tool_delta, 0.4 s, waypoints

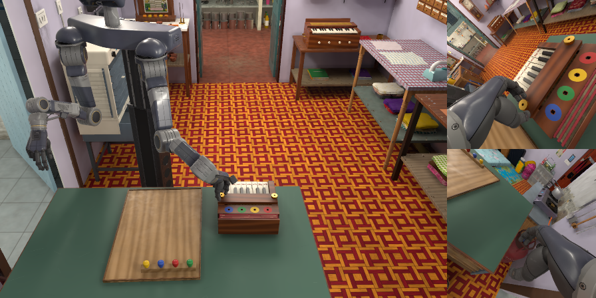R -738 892 1212, 0 100 0, 11 0 -99, 64, tips 15 7 125, 24 86 125, 6 86 125, -10 40 66, -22 39 59. L -10 950 1073, 0 100 1, -42 1 -91, 28, tips 15 -25 124, 24 -68 126, 6 -68 126, -10 -40 66, -21 -39 59. Base. Camera 1890, 0 56 83, 100 0 0

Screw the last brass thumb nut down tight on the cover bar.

R500501500500500500501t500500500i500500500m500500500r500500500l500500500 L501500500500500507478t500497500i500508500m500506500r500500500l500500500 B500500500
